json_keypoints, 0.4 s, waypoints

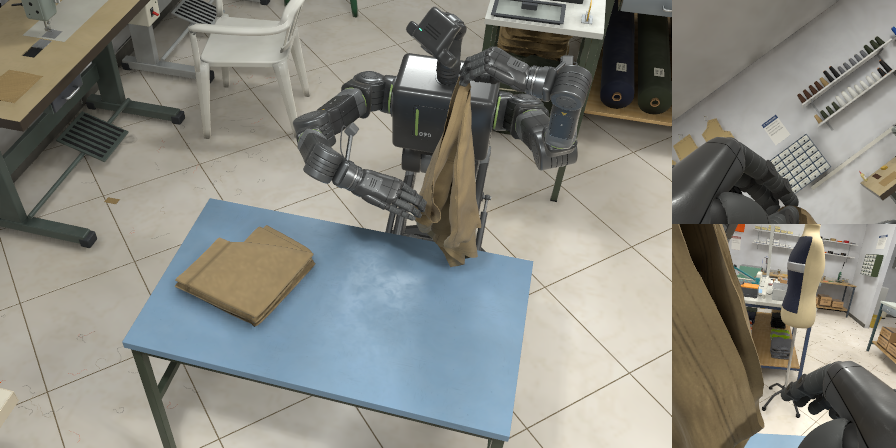R 575 -19 386, -43 39 -81, 32 91 27, 85, tips 15 0 126, 21 98 127, 4 101 126, -12 101 122, -28 98 105. L 451 87 662, -14 -75 -64, 12 63 -77, 0, tips 18 -49 121, 21 -62 126, 4 -54 124, -12 -51 122, -28 -53 109. Base. Camera 1862 186 1565, -69 -20 -70, -27 96 -1
{"right": {"points": [626.1, -66.8, 483.9, 558.1, -67.0, 372.1, 591.8, 28.0, 400.4], "thumb": [15.1, 0.0, 126.3], "index": [21.0, 98.0, 126.6], "middle": [4.0, 101.4, 125.8], "ring": [-12.4, 100.6, 121.6], "little": [-27.6, 98.4, 105.4]}, "left": {"points": [468.1, 177.3, 738.5, 452.4, 93.1, 653.9, 450.0, 80.4, 669.3], "thumb": [17.7, -48.7, 120.5], "index": [20.7, -61.8, 126.3], "middle": [3.8, -53.5, 124.4], "ring": [-12.2, -51.2, 121.6], "little": [-27.9, -52.9, 109.2]}, "base": [0.0, 0.0, 0.000]}

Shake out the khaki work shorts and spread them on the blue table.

{"right": {"points": [619.4, -27.2, 490.8, 564.9, -32.0, 372.4, 585.3, 63.4, 403.4], "thumb": [15.2, -3.5, 123.8], "index": [20.9, 97.6, 125.6], "middle": [4.0, 96.9, 125.5], "ring": [-12.4, 97.0, 121.6], "little": [-27.6, 97.9, 105.2]}, "left": {"points": [468.1, 177.7, 739.1, 452.3, 93.6, 654.4, 449.9, 80.9, 669.8], "thumb": [20.9, -79.6, 99.6], "index": [19.6, -32.5, 113.2], "middle": [4.5, -44.8, 119.5], "ring": [-12.2, -51.1, 121.7], "little": [-27.7, -53.3, 109.2]}}
